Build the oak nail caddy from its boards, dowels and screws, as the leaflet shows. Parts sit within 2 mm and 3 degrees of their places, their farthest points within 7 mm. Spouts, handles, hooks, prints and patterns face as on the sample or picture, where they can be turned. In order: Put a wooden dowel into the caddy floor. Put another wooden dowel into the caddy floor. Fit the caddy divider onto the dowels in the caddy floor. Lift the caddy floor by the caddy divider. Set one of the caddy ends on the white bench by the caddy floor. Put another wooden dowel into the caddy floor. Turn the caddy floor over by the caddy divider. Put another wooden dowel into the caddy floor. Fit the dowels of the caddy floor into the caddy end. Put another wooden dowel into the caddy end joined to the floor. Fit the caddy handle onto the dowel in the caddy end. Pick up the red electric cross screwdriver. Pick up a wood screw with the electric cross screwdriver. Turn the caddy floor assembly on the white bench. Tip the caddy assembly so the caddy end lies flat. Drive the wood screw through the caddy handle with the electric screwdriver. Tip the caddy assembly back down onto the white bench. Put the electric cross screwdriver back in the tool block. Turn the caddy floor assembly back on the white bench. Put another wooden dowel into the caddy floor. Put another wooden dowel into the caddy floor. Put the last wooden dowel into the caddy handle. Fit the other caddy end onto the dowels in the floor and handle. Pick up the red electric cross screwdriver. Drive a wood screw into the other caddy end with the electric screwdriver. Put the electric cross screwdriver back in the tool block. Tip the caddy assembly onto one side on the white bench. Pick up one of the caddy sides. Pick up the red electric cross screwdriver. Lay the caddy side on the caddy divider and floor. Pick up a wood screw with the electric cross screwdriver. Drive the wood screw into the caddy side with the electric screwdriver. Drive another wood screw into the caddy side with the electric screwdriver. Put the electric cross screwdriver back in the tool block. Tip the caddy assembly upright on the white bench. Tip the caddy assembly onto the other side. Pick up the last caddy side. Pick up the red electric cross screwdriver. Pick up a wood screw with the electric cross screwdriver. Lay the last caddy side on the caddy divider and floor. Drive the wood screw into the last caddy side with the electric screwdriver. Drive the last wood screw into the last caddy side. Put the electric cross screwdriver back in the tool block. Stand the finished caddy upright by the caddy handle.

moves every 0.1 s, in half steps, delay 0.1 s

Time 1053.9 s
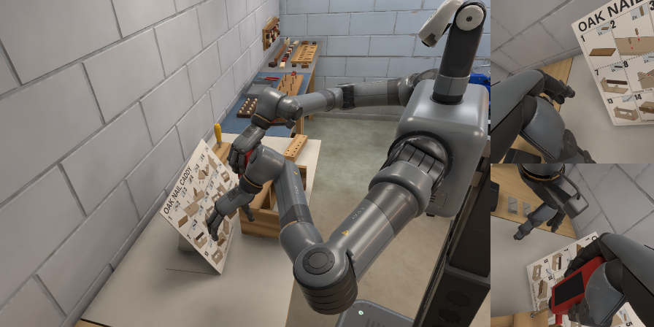C535 R490648456490599495421489439032t499519621i525563623m506572624r486568621e582627527 L477666415499600501595501532096t516510623i529398625m506396624r482396621e524621334

hold
hold
hold
hold
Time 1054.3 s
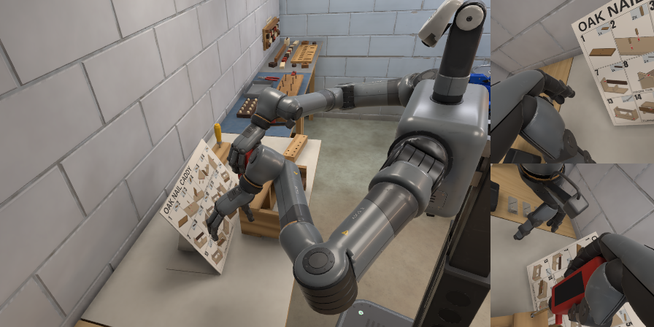C535 R490648456490599495421489439032t499519621i525563623m506572624r486568621e582627527 L477666415499600501595501532096t516510623i529398625m506396624r482396621e524621334

hold
hold
hold
hold
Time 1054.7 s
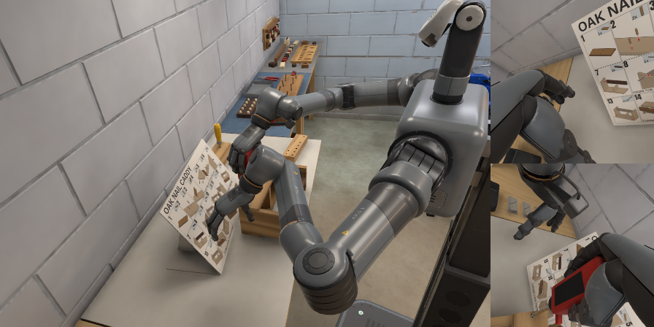C535 R490648456490599495421489439032t499519621i525563623m506572624r486568621e582627527 L477666415499600501595501532096t516510623i529398625m506396624r482396621e524621334

R498520501
R498522501
hold
hold
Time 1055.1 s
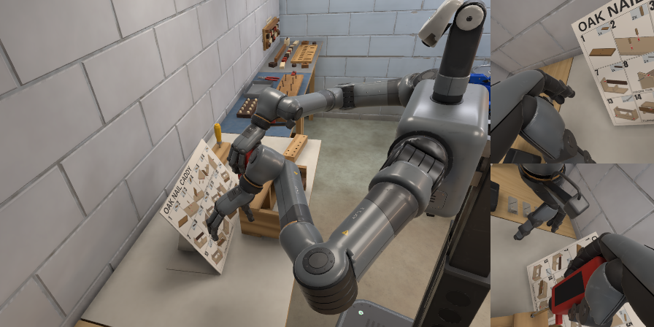C535 R490648456490599495421489439032t499519621i525563623m506572624r486568621e582627527 L477666415499600501595501532096t516510623i529398625m506396624r482396621e524621334

R498524501
hold
R499526503
hold
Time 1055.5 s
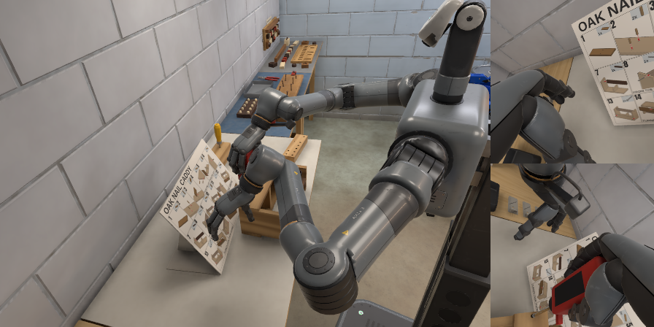C535 R490648455490599495422489439032t499519620i525563623m506572624r486568621e582627527 L477666415499600501595501532096t516510623i529398625m506396624r482396621e524621334

R498528504
hold
hold
R497528502
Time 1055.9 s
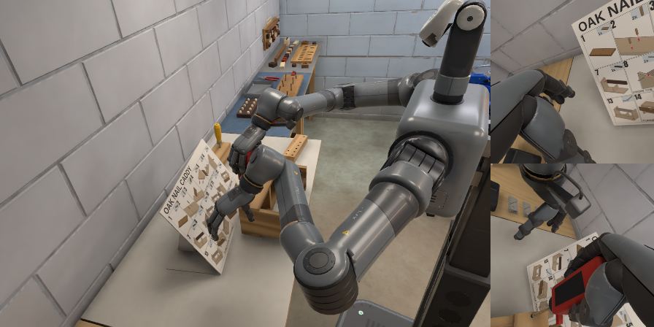C535 R490648455489599495422489439032t498519620i525563623m506572624r486568621e582627527 L477666415499600501595501532096t516510623i529398625m506396624r482396621e524621334

R497530502
R498530504
hold
R498532504 L494502501499500498500
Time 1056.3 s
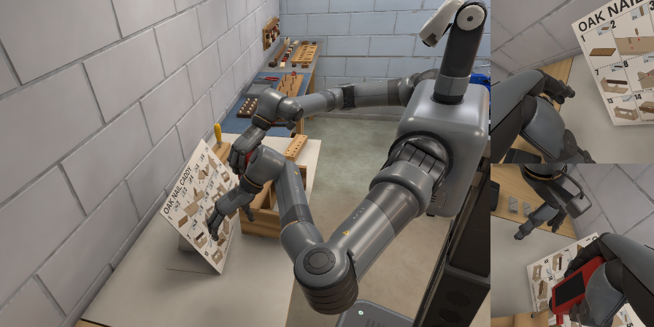C535 R490649455489599495422489439032t498519620i525563623m506572624r486568621e582627527 L477666415499600501595501532096t516510623i529398625m506396624r482396621e524621334

hold
R498532504e504504502
hold
R498534504
